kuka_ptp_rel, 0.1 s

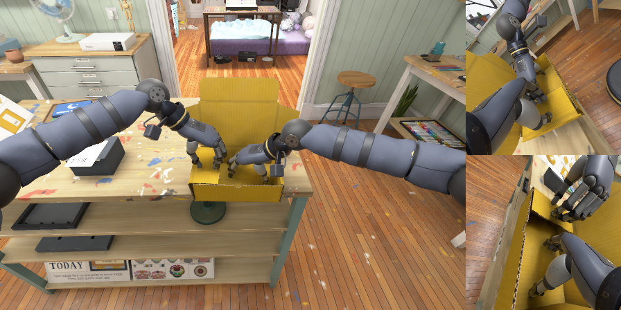R joints 82 36 -92 91 88 -45 -14, 571 -55 14, 7 0 -100, 39 92 3, 96, tips 12 -12 123, 20 100 125, 3 98 124, -13 101 122, -28 100 104. L joints 82 32 -78 81 108 -69 -46, 562 61 87, 0 1 -100, 0 100 1, 27, tips 15 -28 124, 21 -69 126, 4 -70 126, -12 -70 121, -28 -72 109. Torso joints 625. Base. Head -1 42. Camera 128 -3 504, 75 -1 -66, -2 -100 0

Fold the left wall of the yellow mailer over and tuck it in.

R: PTP_REL {A1 0.01, A2 0.01, A3 -0.01, A4 0.04, A5 -0.04, A6 0.01, A7 0.05}
R: GRIP(81.5)
L: PTP_REL {A1 0.48, A2 -0.35, A3 -0.53, A4 -0.03, A5 -0.77, A6 -0.69, A7 0.55}
L: GRIP(47.2)
L: SET_thumb({thumb_x 0.2, thumb_y 2.4, thumb_z 0.4})
L: SET_index({index_x 0.0, index_y -1.8, index_z 0.1})
